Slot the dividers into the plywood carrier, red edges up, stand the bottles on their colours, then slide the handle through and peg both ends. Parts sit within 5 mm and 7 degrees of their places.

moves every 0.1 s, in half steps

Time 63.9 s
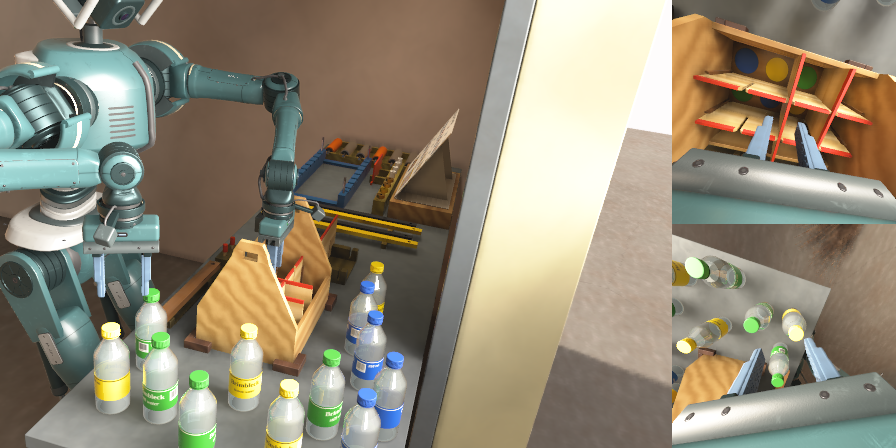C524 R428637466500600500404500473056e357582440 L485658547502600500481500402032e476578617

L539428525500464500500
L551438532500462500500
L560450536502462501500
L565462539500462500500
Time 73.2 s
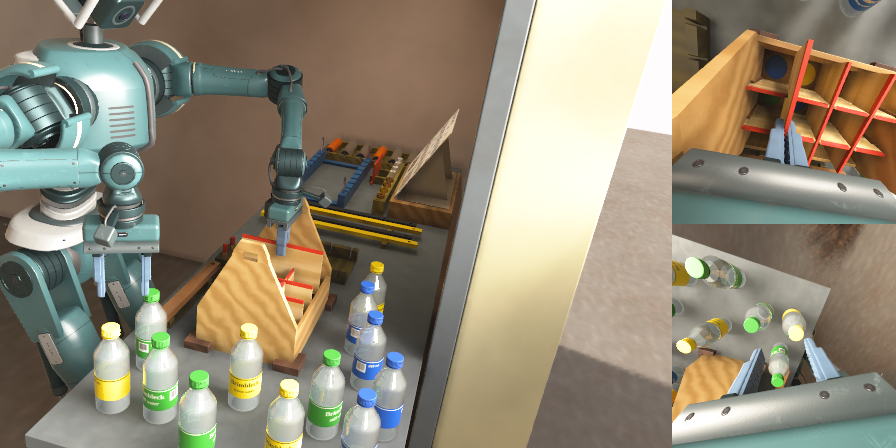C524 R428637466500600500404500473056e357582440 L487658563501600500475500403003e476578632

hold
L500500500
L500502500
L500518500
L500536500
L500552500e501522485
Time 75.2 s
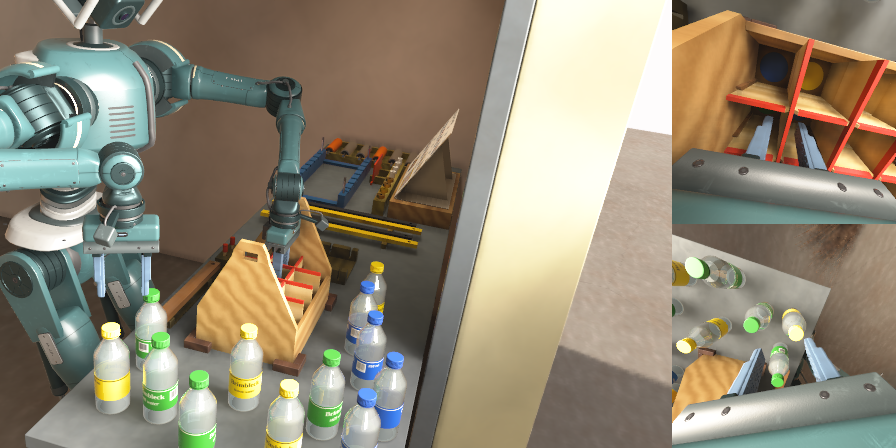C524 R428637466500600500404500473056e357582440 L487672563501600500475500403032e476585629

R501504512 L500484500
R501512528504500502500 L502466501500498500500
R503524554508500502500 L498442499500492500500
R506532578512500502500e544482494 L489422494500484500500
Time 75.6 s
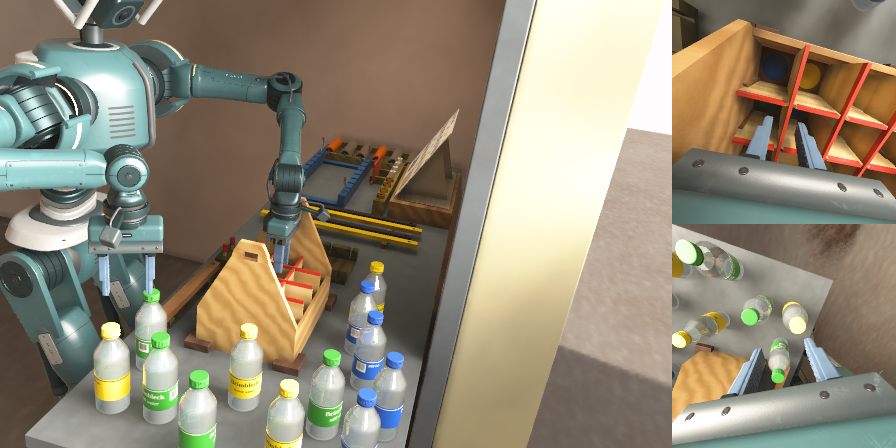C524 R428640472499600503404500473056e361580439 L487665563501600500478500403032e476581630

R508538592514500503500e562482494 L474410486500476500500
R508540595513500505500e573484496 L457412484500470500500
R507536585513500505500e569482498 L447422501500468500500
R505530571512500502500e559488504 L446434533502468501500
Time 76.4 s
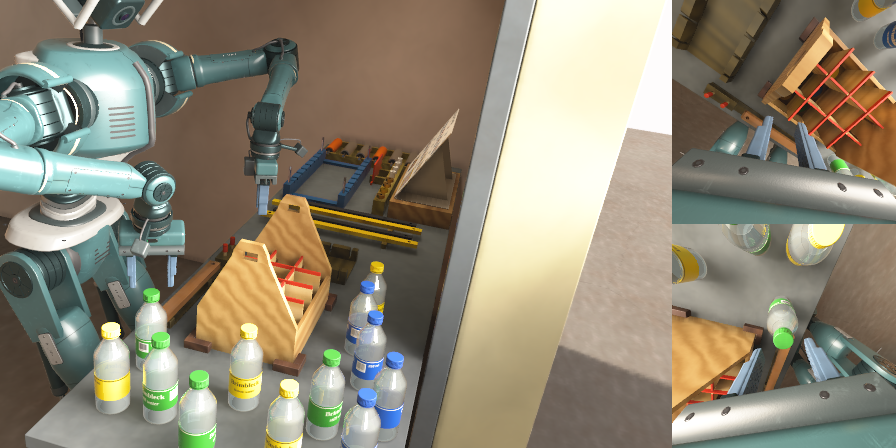C524 R430651499495599516404500473056e382575440 L472638579502600500523499403032e471563650

R500500500 L499488608502468501500
L500490611502468501500
R500500500 L503492610502468501500
L503494610502468501500
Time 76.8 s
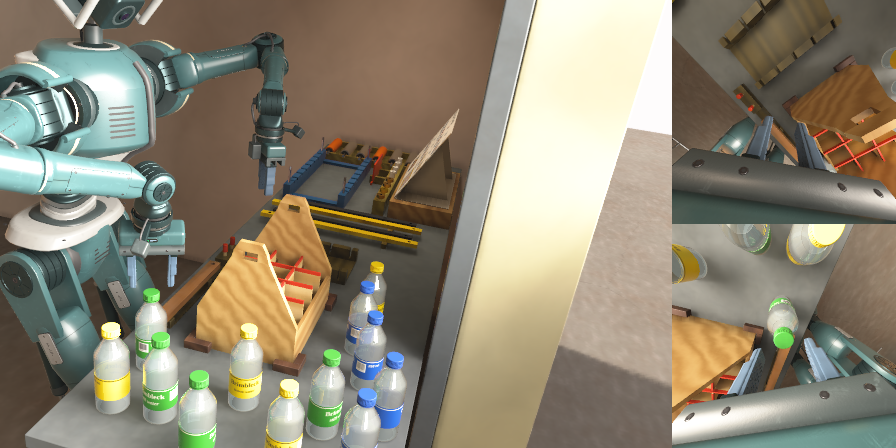C524 R430651499495599516404500473056e382575440 L471636602501600500546499411032e459565674

L504494608500468500500e417520592
L503496610500468500500
L504496608502468501500
L503500606502472501500
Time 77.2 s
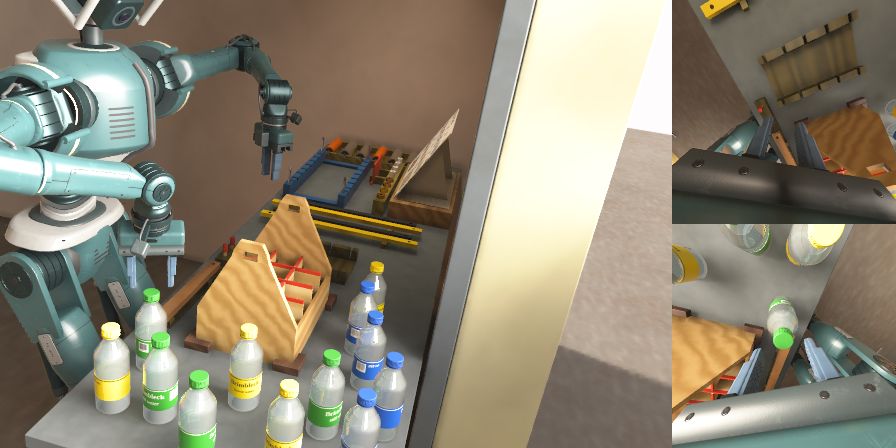C524 R430651499495599516404500473056e382575439 L472635625501600499566499425032e440572693

L503504592502482501500
L504506574
L503506549
L501508528
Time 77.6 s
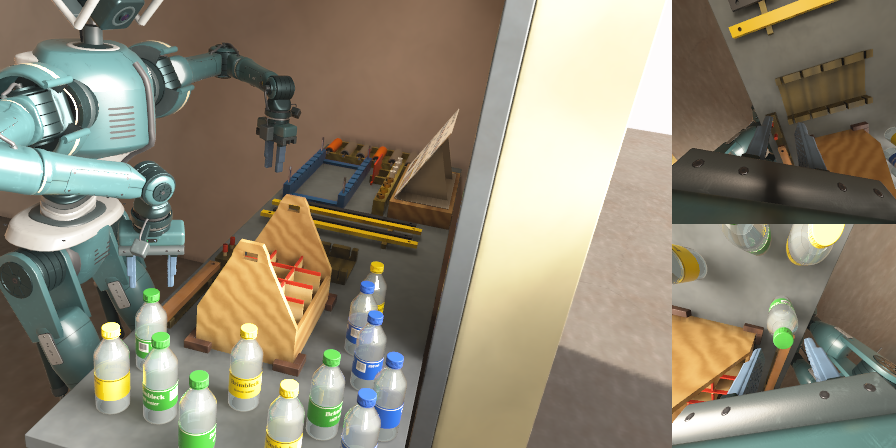C524 R430651499495599516404500473056e382575439 L472636641501600499572499430032e426580700

L501506512
hold
hold
R503518499 L500500500
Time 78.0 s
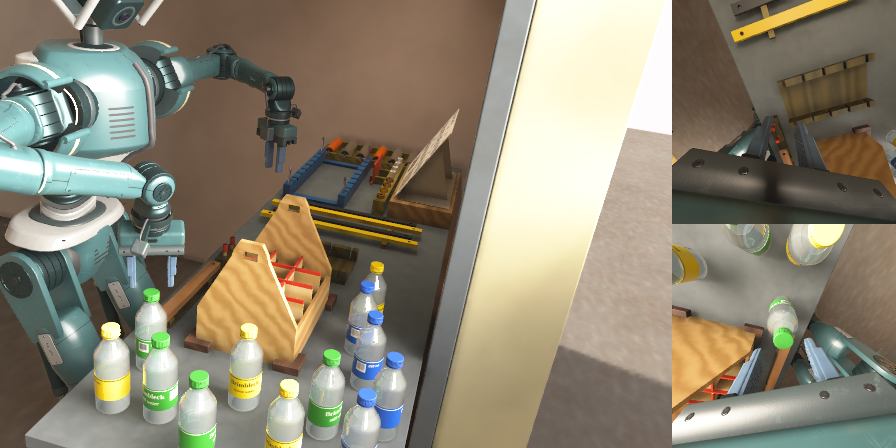C524 R430651499495599516404500473056e382575439 L472637643501600500571499430032e425580701

R503536499e511520501
R501544498e508520498
R500538500
R500522500
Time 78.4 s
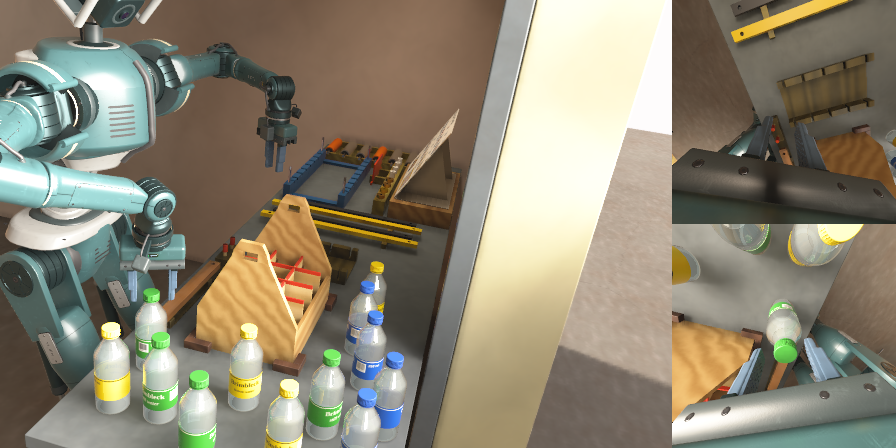C524 R431658499495599516404500473056e384578440 L472636643501600500571499430032e425579701

R500508500
hold
hold
R500500500500500500468
hold
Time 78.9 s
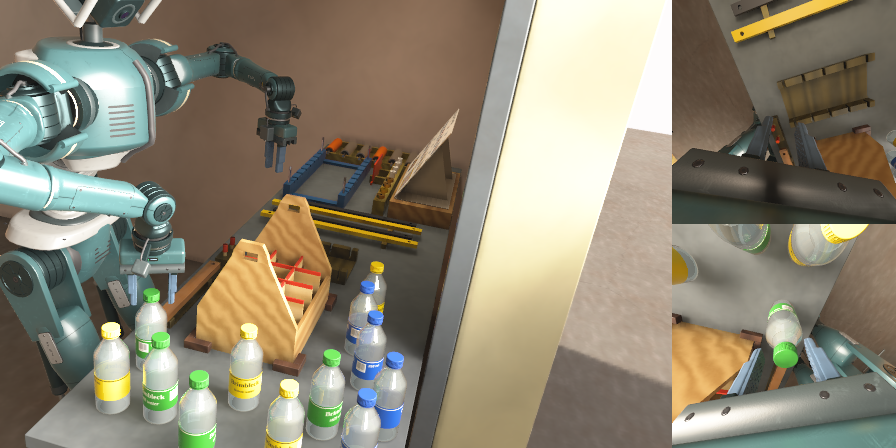C524 R430660499495599516404500473055e384579440 L472637643501600500571499430032e425579701

hold
hold
hold
hold
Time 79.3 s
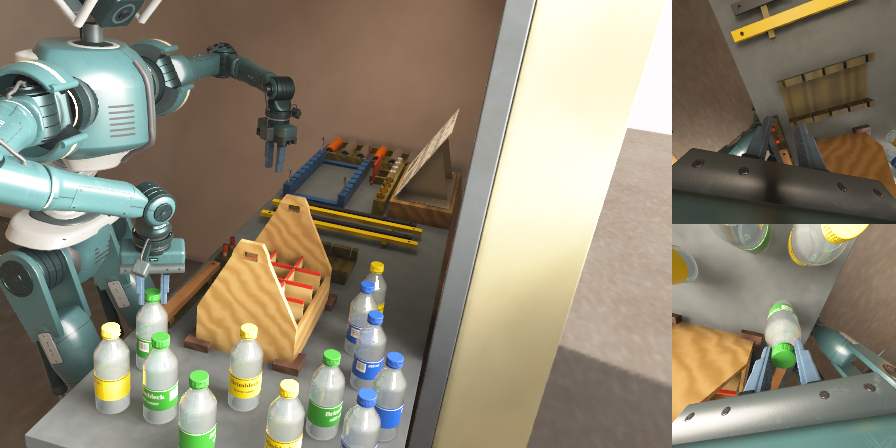C524 R430660499495599516404500473029e384579440 L472637643501600500571499430032e425579701

R500500500500500500492
hold
R500492500
R500478500
R504456509500500500504
R510432528
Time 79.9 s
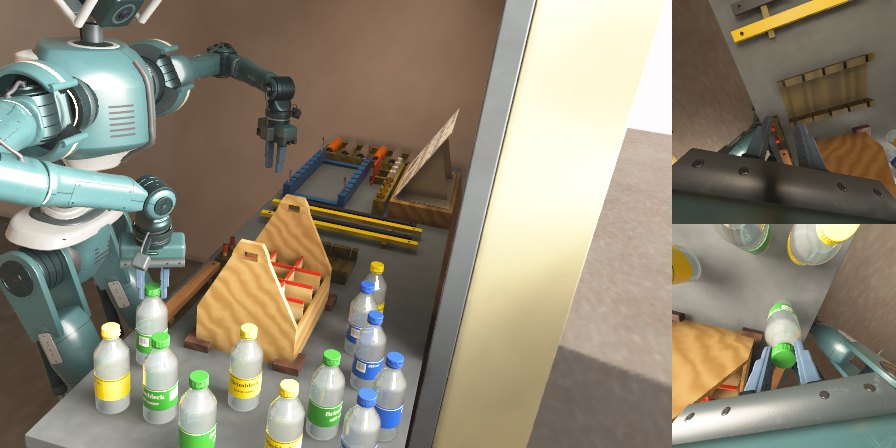C524 R431656499495599516404500473029e384578440 L472637643501600500571499430032e425579701

R518416548
R524414565e562454519
R528420576500504500500e577448530
R531426582500508500500e581448536
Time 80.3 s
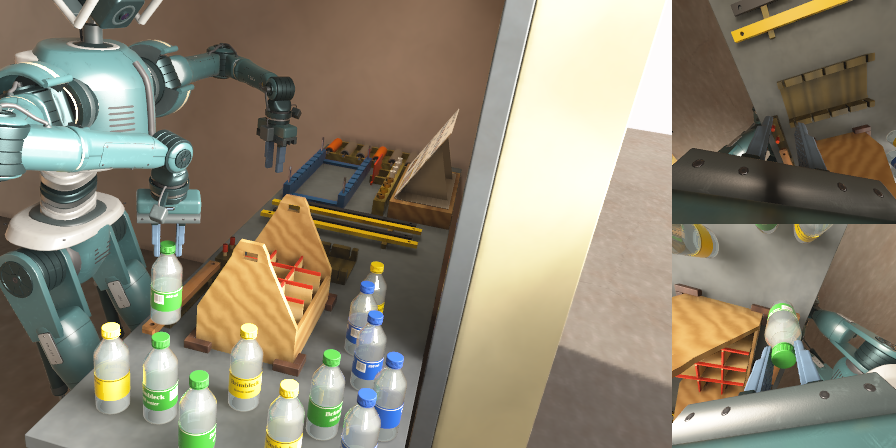C524 R436638512495599516403499474029e396569444 L472637643501600500571499430032e425580701

R536434585501508498500e584450547
R545442585501510498500e586452559
R554452585502510501500e583460565
R563462586502510501500e581468570
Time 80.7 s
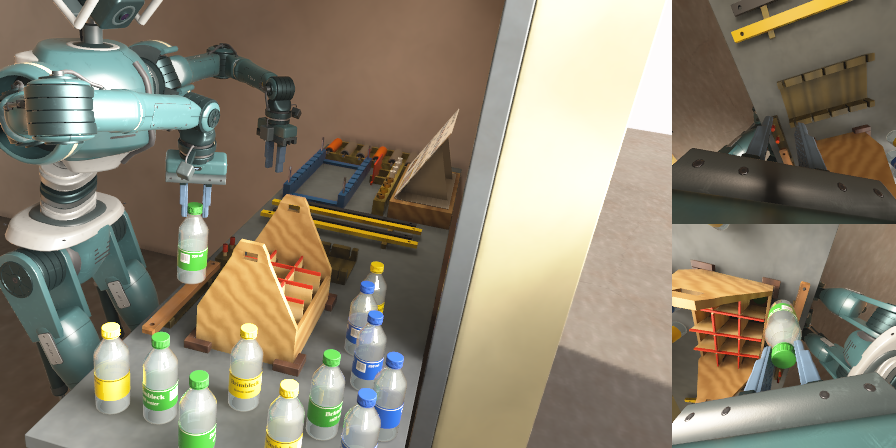C524 R445625531496599516402499481029e415559456 L472637643501600500571499430032e425580701

R570472585501510498500e576476574
R577484582501510498500e571486579
R582496575501510498500e565498578
R587506571501510498500e562508580
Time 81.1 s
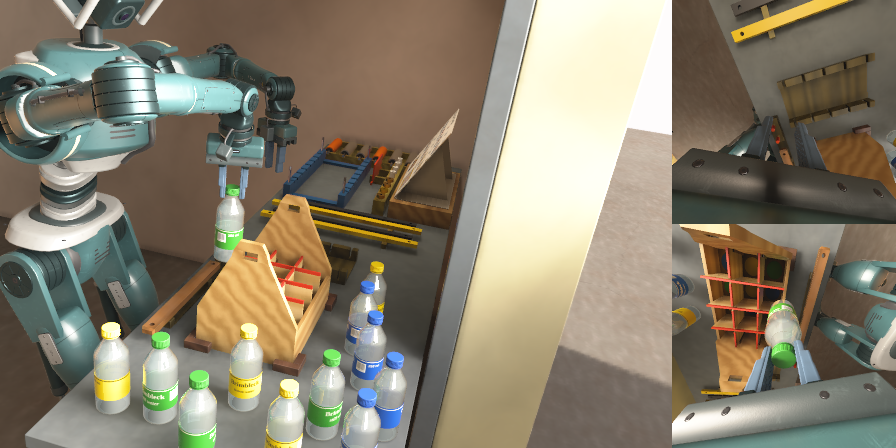C524 R462622549498599516401500489029e431555473 L472637643501600500571499430032e425580701

R589514567501510498500e556514582
R591518564500510500500
R583518557500508500500
R571514549501508498500
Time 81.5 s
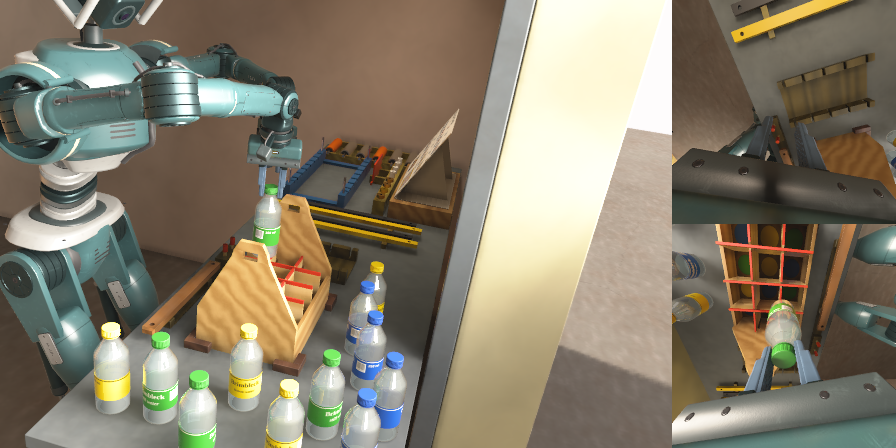C524 R480625563499599516400499496029e442560491 L472637643501600500571499430032e425580701

R553510537501506498500
R535506523501504498500
R519504510
hold
